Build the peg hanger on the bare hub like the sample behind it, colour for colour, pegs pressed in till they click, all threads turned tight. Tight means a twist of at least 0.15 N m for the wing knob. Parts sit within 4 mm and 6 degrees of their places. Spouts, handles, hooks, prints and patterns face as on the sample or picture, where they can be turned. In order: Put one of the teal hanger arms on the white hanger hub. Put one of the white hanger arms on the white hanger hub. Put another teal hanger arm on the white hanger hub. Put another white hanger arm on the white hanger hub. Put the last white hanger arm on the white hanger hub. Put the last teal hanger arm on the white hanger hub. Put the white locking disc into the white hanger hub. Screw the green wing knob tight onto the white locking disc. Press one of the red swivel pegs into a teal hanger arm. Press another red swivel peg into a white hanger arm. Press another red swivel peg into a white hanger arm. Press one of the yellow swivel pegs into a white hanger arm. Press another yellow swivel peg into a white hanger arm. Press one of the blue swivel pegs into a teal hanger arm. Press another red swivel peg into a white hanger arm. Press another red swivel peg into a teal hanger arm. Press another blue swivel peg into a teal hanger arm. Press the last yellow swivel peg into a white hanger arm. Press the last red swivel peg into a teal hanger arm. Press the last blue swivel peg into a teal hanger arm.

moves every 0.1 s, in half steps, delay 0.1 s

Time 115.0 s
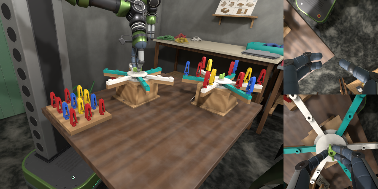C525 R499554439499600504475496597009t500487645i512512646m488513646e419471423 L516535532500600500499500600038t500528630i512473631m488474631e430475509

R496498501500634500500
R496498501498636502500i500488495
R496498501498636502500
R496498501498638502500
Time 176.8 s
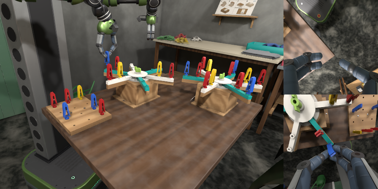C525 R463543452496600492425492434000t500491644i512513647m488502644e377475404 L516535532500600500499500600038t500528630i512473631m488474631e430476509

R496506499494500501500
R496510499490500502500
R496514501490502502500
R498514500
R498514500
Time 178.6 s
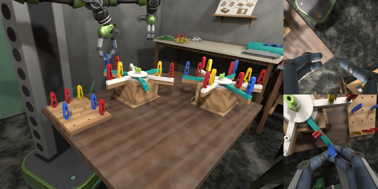C525 R463547452496599487425488435000t500494642i512513646m488496640e379475405 L515535532500600500499500600038t500528630i512473631m488474631e430475509

R496524499
hold
Rt500531477i500467482
hold
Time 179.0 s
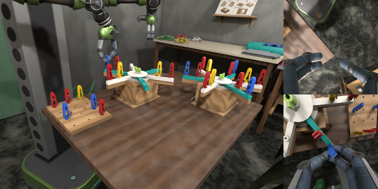C525 R463549452496599487425488435000t500494642i512513646m488496640e379475405 L515535533500600500499500600038t500528630i512473631m488474631e430475509

hold
R491510496t500516491i500481493m500491495
R491504496t500499501i500499500m500500501
Rt500498501i500501500m500501500
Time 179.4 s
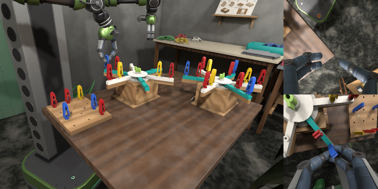C525 R463549453496599487425488435000t500495641i512515646m488496641e380475405 L516535533500600500499500600038t500528630i512473631m488474631e430475509

Rt500498500i500502500m500502500
R495502497t500498500i500503500m500503500
R496496499t500492501i500507500m500514502
R498478500t500490502i500508500m500518504
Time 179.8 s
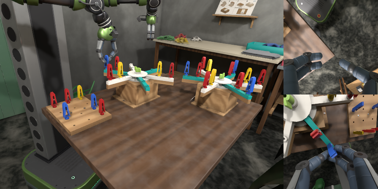C525 R462550452495599487425488435000t500491642i512518646m488498641e379475405 L516535533500600500499500600038t500528630i512473631m488474631e430476509

R498456498500498500500t500490502i500504500m500518504
R492430492500492500500t500494502i500499500m500512503
R482420482502484500500t500496502m500507502
R467436464504474499500
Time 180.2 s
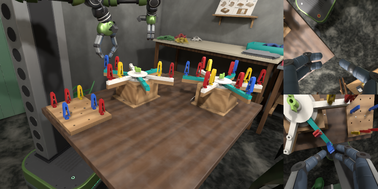C525 R462543452495599487426488434023t500480645i512522646m488518645e378475404 L516535533500600500499500600038t500528630i512473631m488474631e430476509

R456466450504462499500m500502501
R448500440504456499500
R445522436506450499500
R443534435506450499500m500501500
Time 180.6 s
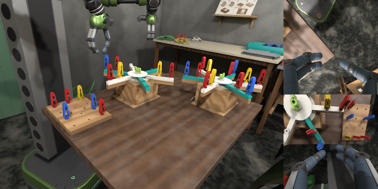C525 R456538444498599489440490420026t500478646i512521646m488520647e369473402 L516535532500600500499500600038t500528630i512473631m488474631e430476509

R443538435506448499500
R443540435506450499500
R443542435506448501500
R443542435506448501500
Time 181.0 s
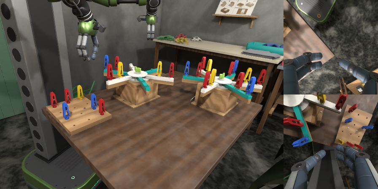C525 R447544434501600492464493407026t500478646i512521646m488521647e358470404 L515535532500600500499500600038t500528630i512473631m488474631e430476509

R445540436506448501500
R445540436507448503500
R445540436507448503500
R445542436507448503500
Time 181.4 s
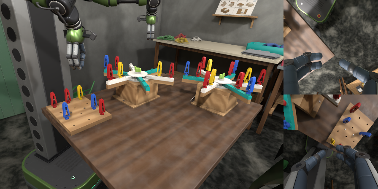C525 R439550424502600496491496401026t500478646i512521646m488521647e353469412 L515535532500600500499500600038t500528630i512473631m488474631e430476509

R445544436505450503500
R449556444505454503500
R456570450503460503500
R470580468503472503500
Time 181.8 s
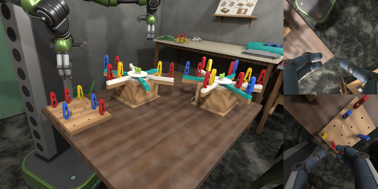C525 R430558414501600499517499401026t500478646i512521646m488521647e356469422 L515535533500600500499500600038t500528630i512473631m488474631e430476509

R484582481
R492574493
R497560497
R498540498
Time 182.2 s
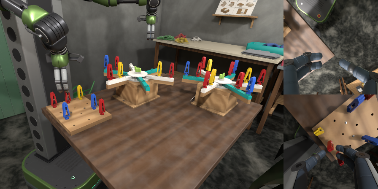C525 R428570411500600501526500403026t500478646i512521646m488521647e363471423 L516535532500600500499500600038t500528630i512473631m488474631e430476509

hold
hold
hold
hold
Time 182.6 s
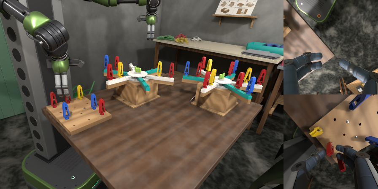C525 R427574411500600500526500403026t500478646i512521646m488521647e365472422 L515535532500600500499500600038t500528630i512473631m488474631e430476509

R500500500t500504500i500496500m500496500
R500502500t500505500m500495500
Rt500505500i500495500m500495500
Rt500505500i500495500m500495500
Rt500505500i500495500m500495500
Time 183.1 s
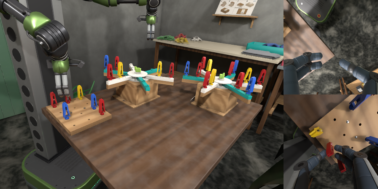C525 R428574411500600500526500403016t500483646i512517646m488516647e365472422 L516535532500600500499500600038t500528630i512473631m488474631e430476509

Rt500505500i500495500m500495500
Rt500505500i500495500m500495500
R498496500t500501500i500499500m500495500
R498484500m500495500
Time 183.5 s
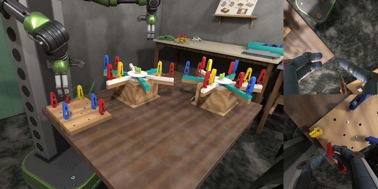C525 R428574411500600500526500403007t500488646i512513647m488511647e365472422 L515535532500600500499500600038t500528630i512473631m488474631e430476509

R498464500m500495500
R500434502t500504499i500497499m500499499
R503406505500498500500t500508497i500494498m500497498
R512384516500494500500t500511495i500490497m500495497
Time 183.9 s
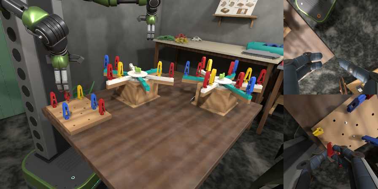C525 R428568411500600500526500403005t500489646i512513647m488506646e363472423 L516535532500600500499500600038t500528630i512473631m488474631e430476509

R524372527500488498500t500510495i500489496m500495497
R541374544498480498500i500488495m500496498
R554382558498474498500t500507497i500487495
R567394573498468498500
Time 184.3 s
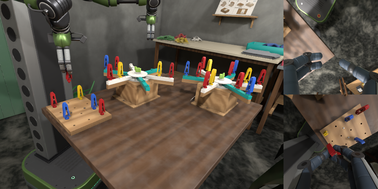C525 R432549415501600499532499405000t500492644i512514647m488502644e357470421 L515535533500600500499500600038t500528630i512473631m488474631e430476509

R577408581500464498500
R585420590499460496500
R589432595499458496500
R592442601500458492500
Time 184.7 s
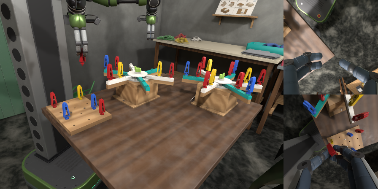C525 R444535427502600498550497413000t500492644i512514647m488502644e364472412 L515535532500600500499500600038t500528630i512473631m488474631e430476509

R592450602502456489500
R592458602505456485500
R592462601506456480500
R592470602507456478500
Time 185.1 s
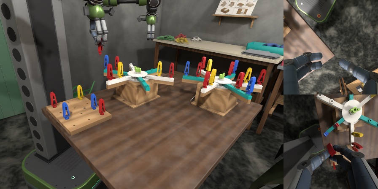C525 R459527443509600500568494427000t500492644i512514647m488502644e381476409 L516535532500600500499500600038t500528630i512473631m488474631e430476509

R594476602507456478500
R597488604504454483500
R597502604501454487500
R593526598496456499500t500506498i500486494
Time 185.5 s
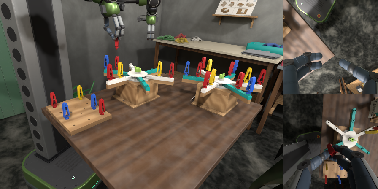C525 R474524459518598506583488445000t500492644i512514647m488502644e396476414 L516535532500600500499500600038t500528630i512473631m488474631e430476509

R585550590490462508500
R567574571487470515500
R546588551489478515500
R525584529492486512500
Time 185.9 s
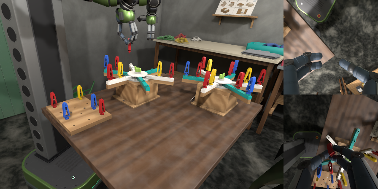C525 R487532472513599504593489464000t500491645i512513647m488502644e417471424 L516535533500600500499500600038t500528630i512473631m488474631e430476509

R509568514
R501544504
hold
hold
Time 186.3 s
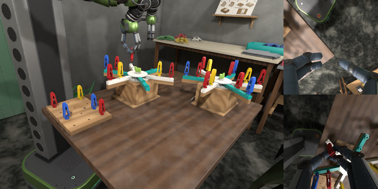C525 R490543475509600502594492468000t500491645i512513647m488502644e426467430 L516535533500600500499500600038t500528630i512473631m488474631e430475509

hold
hold
hold
R496500499501498496500
R492502500503498493500
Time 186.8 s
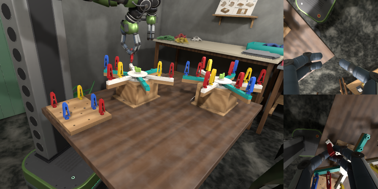C525 R490544475509600502594492468000t500491645i512513647m488502644e426467430 L516535533500600500499500600038t500528630i512473631m488474631e430475509

R492506500
R494510499
R496512499
R498512500
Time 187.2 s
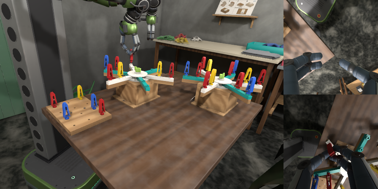C525 R489544475512599503595490469000t500491645i512513647m488502644e424468429 L516535533500600500499500600038t500528630i512473631m488474631e430475509

R498508500
hold
hold
hold
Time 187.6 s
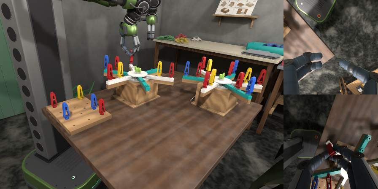C525 R489546475512599503594490469000t500491645i512513647m488502644e425468429 L516535533500600500499500600038t500528630i512473631m488474631e430475509

R496504499t500516492i500479490m500492496
R496506499t500528482i500469483m500482489
R493510497t500534476i500464478m500478485
R493514497t500532477i500464477m500480487
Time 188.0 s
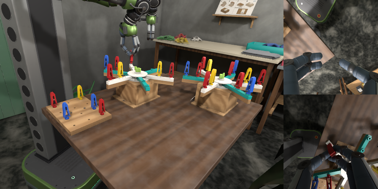C525 R489546475512599503594490469000t500493643i512513647m488497641e425468429 L516535533500600500499500600038t500528630i512473631m488474631e430475509

R491520496t500531479i500463477
R491524496t500530480m500483489
R491526496
R491526496
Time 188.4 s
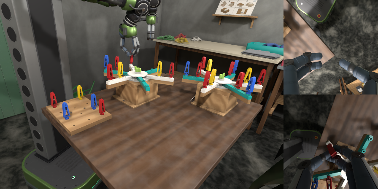C525 R489547476513599504594489469000t500494642i512514646m488496641e425468429 L516535533500600500499500600038t500528630i512473631m488474631e430475509

Rt500532476i500466481
hold
hold
hold
R495508495t500524484i500472487m500487492
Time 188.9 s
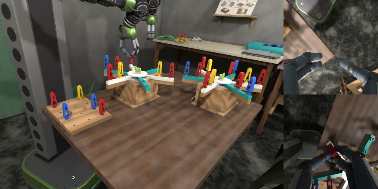C525 R488549476513599504594489469000t500496641i512515647m488495640e425468429 L515535533500600500499500600038t500528630i512473631m488474631e430475509

R495502495t500508496i500490497m500496498
Rt500499500i500500501m500501500
Rt500498500i500501500m500502500
Rt500498500i500502500m500503500
R495496497t500497500i500503499m500504500
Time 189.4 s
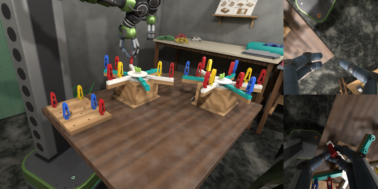C525 R488549475512599504594490469000t500493642i512517648m488497641e424468429 L516535533500600500499500600038t500528630i512473631m488474631e430476509

R496476499t500490502i500507499m500517504
R496452499t500489503i500508499m500520505
R496416499502498498500t500490503i500504500m500517505
R495390497505498493500t500494502i500498500m500510503
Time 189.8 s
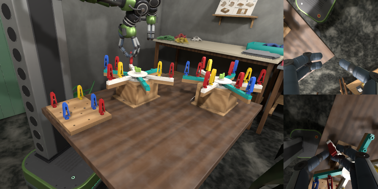C525 R488547475512599503594490469015t500485643i512523646m488510644e424468429 L516535533500600500499500600038t500528630i512473631m488474631e430476509

R490382490510494481500t500496501m500505501
R482388482516488470500m500503501
R471406472520480463500
R463424463520474461500
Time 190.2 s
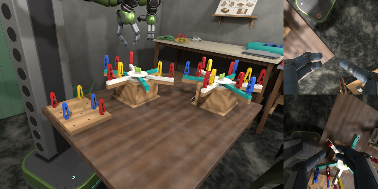C525 R488530474519598508594484471025t500479645i512522646m488520646e416471425 L516535533500600500499500600038t500528630i512473631m488474631e430475509

R455446455514468462500m500501500
R450466450509462465500
R447486446499458469500
R444502443492456473500
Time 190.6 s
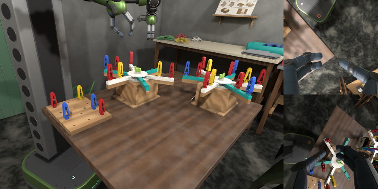C525 R482520468536591521593467483026t500478645i512521646m488521647e401475417 L516535532500600500499500600038t500528630i512473631m488474631e430475509

R442514441485454479500
R440524440480454482500
R440532440477454487500
R440536440475454491500
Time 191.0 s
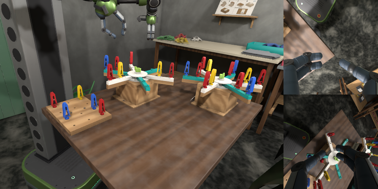C525 R474521460542587526589455508026t500478645i512521646m488521647e389476411 L516535533500600500499500600038t500528630i512473631m488474631e430476509

R441538439472454494500
R441538439471454498500
R441538439471452500500
R443538439472454504500
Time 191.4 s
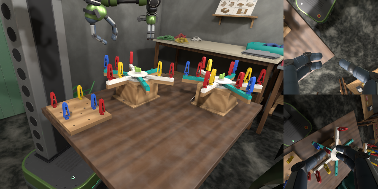C525 R465527450539589524581454536026t500478645i512521646m488521647e380475406 L516535532500600500499500600038t500528630i512473631m488474631e430476509

R446538440473454506500
R446538442474454510500
R446536442474454514500
R447536444475454516500
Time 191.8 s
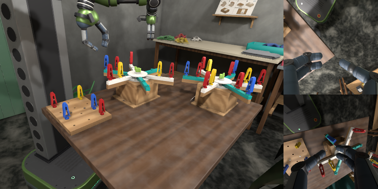C525 R457533441531593520570463561026t500478645i512521646m488521647e373474404 L516535532500600500499500600038t500528630i512473631m488474631e430476509

R449534446475456518500
R450534448478456519500
R452532449479456523500
R454532449479458525500
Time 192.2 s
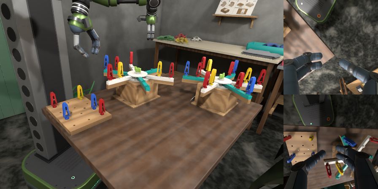C525 R448539432519597514555478580026t500478645i512521646m488521647e370474402 L516535532500600500499500600038t500528630i512473631m488474631e430476509

R454532449481456525500
R452534449482456522500
R447536446487452515500
R444538441490450508500
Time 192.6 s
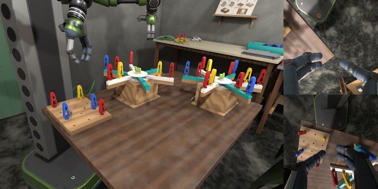C525 R441544424503600506537493593026t500478645i512521646m488521647e368473401 L516535532500600500499500600038t500528630i512473631m488474631e430476509

R441538437494448501500
R439540438496446499500
R439540438495446497500
R439542438497446497500
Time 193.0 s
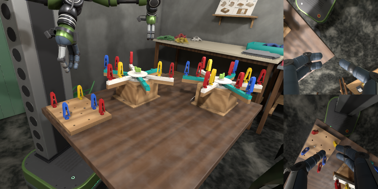C525 R433550414499600502510498599026t500478645i512521646m488521647e359470398 L516535532500600500499500600038t500528630i512473631m488474631e430476509

R442554441497448497500
R447566446498454498500
R461580462498466498500
R477586479
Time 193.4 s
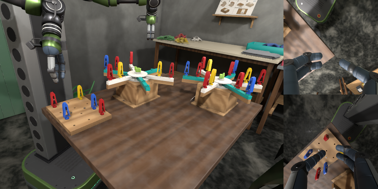C525 R424558405499600501482499598026t500478645i512521646m488521647e348465397 L515535532500600500499500600038t500528630i512473631m488474631e430476509

R490580492
R498566498
R498544498
hold
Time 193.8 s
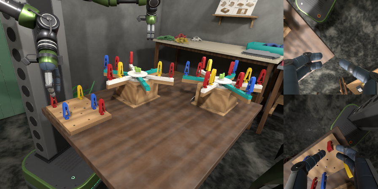C525 R421570402500600500474500597026t500478645i512521646m488521647e349466399 L515535532500600500499500600038t500528630i512473631m488474631e430476509

R498508500
hold
hold
R500500500t500504500i500496500m500496500
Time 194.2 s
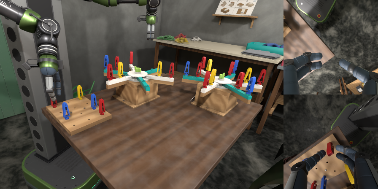C525 R421573402500600500474500597026t500478645i512521646m488521647e350466399 L515535532500600500499500600038t500528630i512473631m488474631e430476509

R500502500t500505500i500495500m500495500
Rt500505500m500495500
Rt500505500i500495500m500495500
Rt500505500i500495500m500495500
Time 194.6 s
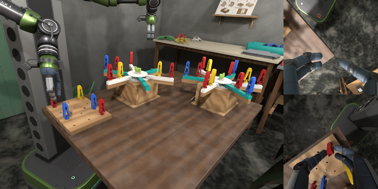C525 R421574402500600500474500597017t500483645i512517646m488516647e350467399 L515535532500600500499500600038t500528630i512473631m488474631e430476509

Rt500505500i500495500m500495500
Rt500505500i500495500m500495500
R500496500t500501500i500499500m500495500
R500482500t500499500m500495500
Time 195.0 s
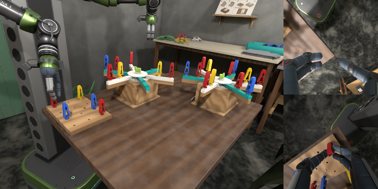C525 R421574402500600500474500597007t500488646i512513647m488511647e350467399 L515535532500600500499500600038t500528630i512473631m488474631e430476509

R500462500m500494500
R502428502t500504499i500496499m500498499
R507398503500498500500t500509497i500494498m500497498
R524376505500492500500t500512495i500491497m500495497
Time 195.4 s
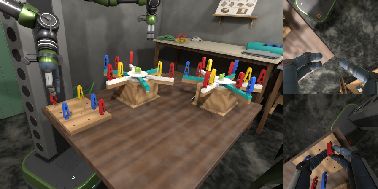C525 R421567402500600500474500597004t500488646i512513647m488506646e348465399 L515535532500600500499500600038t500528630i512473631m488474631e430476509

R541366507500484502500i500490496m500495497
R566370512502478502500i500488495
R587380515502470502500
R609394519503464503500
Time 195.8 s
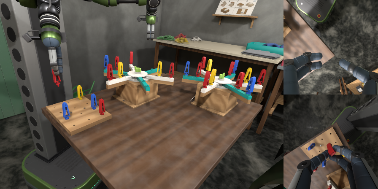C525 R428547404499600501466499594000t500491644i512514647m488502644e343463399 L515535532500600500499500600038t500528630i512473631m488474631e430476509

R621408520501460504500t500507497
R632420524501456504500
R636432523501454504500
R643442526503452503500
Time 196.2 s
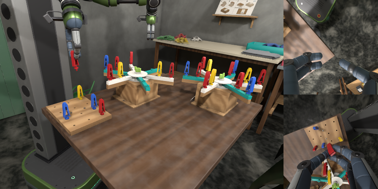C525 R447533407497600501447497585000t500491644i512513647m488502644e353468404 L515535532500600500499500600038t500528630i512473631m488474631e430476509

R645450525503452503500
R649458524502452502500
R649466526500450502500
R649476526500450502500
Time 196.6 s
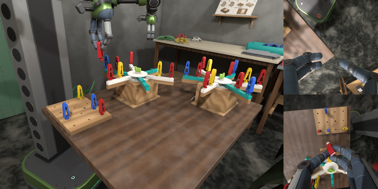C525 R469526411494600502427495569000t500491644i512513647m488502644e372474408 L516535532500600500499500600038t500528630i512473631m488474631e430476509

R649490526501450504500
R645514525501452504500
R639540525500454502500
R613570520500462502500
